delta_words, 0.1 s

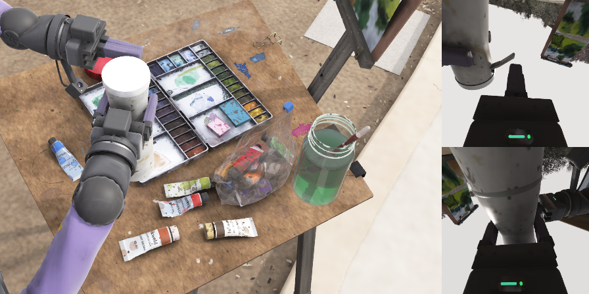R -82 724 626, 14 0 99, -99 0 14, 55. L -81 691 689, 97 0 -22, 22 0 97, 0. Camera 1002, 6 80 60, 100 -7 0

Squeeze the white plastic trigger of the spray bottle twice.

R up 1 tipaway 0 close 10 L right 4 down 9 near 8 tipaway 0 open 1
